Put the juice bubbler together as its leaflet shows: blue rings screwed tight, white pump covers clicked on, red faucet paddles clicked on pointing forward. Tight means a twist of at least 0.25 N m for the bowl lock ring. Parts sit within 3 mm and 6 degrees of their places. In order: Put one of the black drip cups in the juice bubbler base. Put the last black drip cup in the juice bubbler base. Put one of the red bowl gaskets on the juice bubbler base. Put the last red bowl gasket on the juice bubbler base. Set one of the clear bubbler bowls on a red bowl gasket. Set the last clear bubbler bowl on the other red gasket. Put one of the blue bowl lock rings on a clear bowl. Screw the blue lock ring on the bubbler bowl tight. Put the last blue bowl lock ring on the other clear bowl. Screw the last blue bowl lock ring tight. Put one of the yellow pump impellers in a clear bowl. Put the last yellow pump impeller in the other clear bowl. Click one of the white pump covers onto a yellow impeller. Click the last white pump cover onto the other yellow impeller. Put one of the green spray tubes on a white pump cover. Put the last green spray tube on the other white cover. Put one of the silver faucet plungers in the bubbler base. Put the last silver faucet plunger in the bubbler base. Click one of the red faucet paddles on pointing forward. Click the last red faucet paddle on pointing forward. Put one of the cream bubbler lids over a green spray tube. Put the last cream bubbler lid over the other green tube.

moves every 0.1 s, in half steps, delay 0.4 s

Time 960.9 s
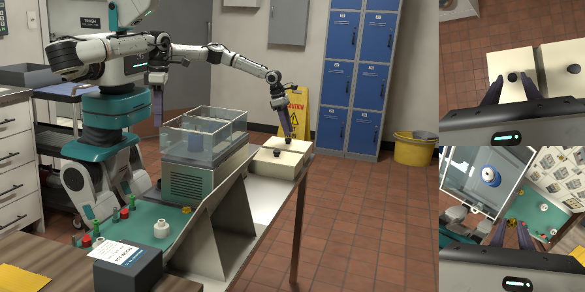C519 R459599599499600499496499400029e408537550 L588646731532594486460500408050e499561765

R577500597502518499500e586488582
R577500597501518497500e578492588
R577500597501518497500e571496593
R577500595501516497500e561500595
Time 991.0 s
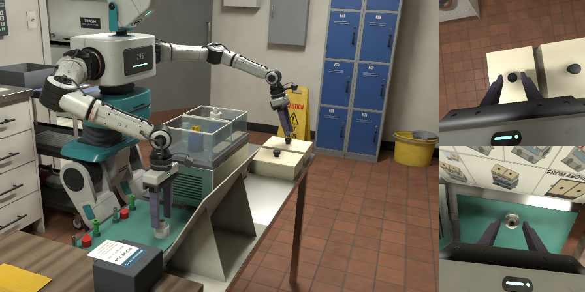C519 R462665544500600500460500408062e394567544 L588646731531594486460500408050e499561765

R500504500
hold
hold
R500498500500500500468
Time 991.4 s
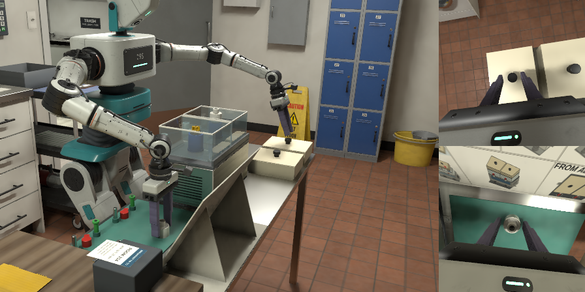C519 R462669544500600500460500409062e394568544 L588646731532594486460500408050e499561765

hold
hold
hold
hold
hold
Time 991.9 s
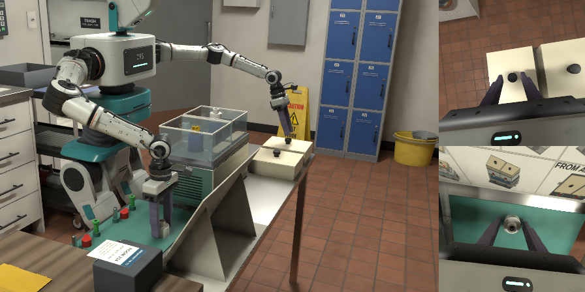C519 R462669544501600500460500409051e394568544 L588646731532594486460500408050e499561765

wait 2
R500474500
R500444500
R502412504
R504390509
R505380517e488462497
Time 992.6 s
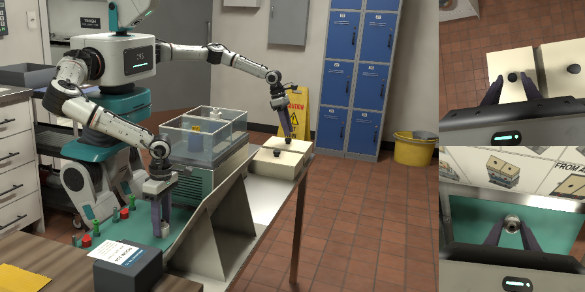C519 R462667544501600500460500409045e393568544 L588646731531594486460500408050e499561765

R507382525e495462498
R511384535e504466500
R513388545501498502500e514468503
R519394557
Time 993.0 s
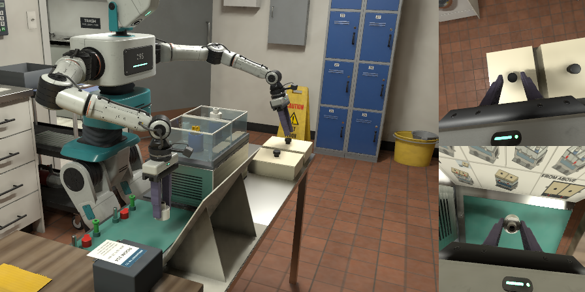C519 R462648545501600499460500409045e389561543 L588646731531594486460500408050e499561765

R521400569
R526410580
R529424592
R533440601e567468519
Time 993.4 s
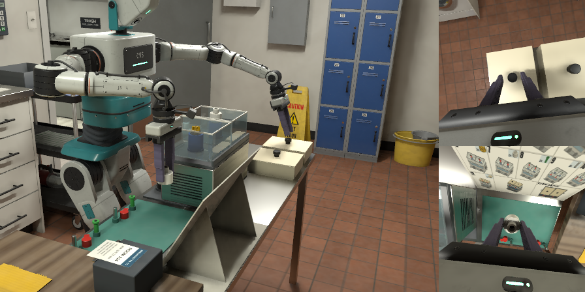C519 R465623553501600499460500408045e391553543 L588646731531594486460500408050e499561765

R536452607e569464524
R535458611e575468531
R536462613e578470538
R536470613e579470546
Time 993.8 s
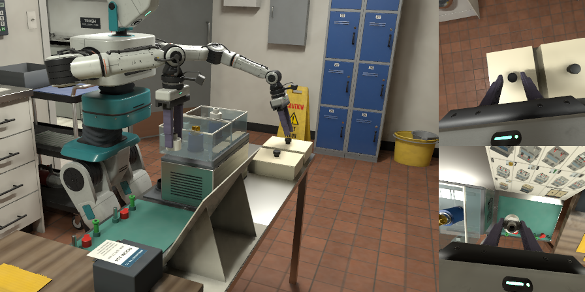C519 R472602575501600499460499408045e403546546 L588646731532594486460500408050e499561765

R535482609e574476550
R529506592e560490543
R523526567
R512536536
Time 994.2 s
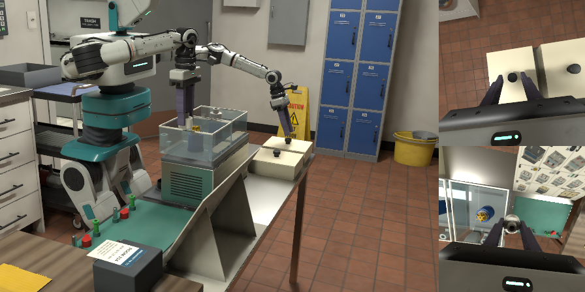C519 R479595597500600499460499408045e421539555 L588646731532594486460500408050e499561765

R503534512
R501522502
R500510500
R500504500
